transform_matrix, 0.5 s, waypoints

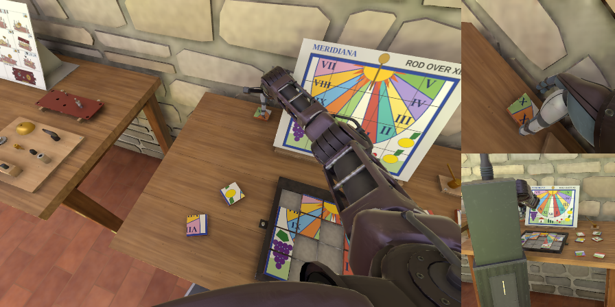R 674 -248 892, -1 1 -100, 94 -33 -1, 75, tips 13 -5 105, 20 83 105, 6 83 106, -8 33 55, -18 33 50. Base. Camera 122 -16 1431, 55 -11 -83, -19 -98 0
matrix: 0.334 0.943 -0.006 0.674 0.943 -0.334 0.008 -0.248 0.005 -0.008 -1.000 0.892; gripper: 0.075; thumb: 0.013 -0.005 0.105; index: 0.020 0.083 0.105; middle: 0.006 0.083 0.106; ring: -0.008 0.033 0.055; little: -0.018 0.033 0.050
base: 0.000 0.000 0.000

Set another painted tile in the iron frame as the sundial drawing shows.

matrix: 0.336 0.942 -0.001 0.675 0.942 -0.336 -0.002 -0.250 -0.003 0.000 -1.000 0.887; thumb: 0.013 -0.004 0.105; little: -0.018 0.032 0.049
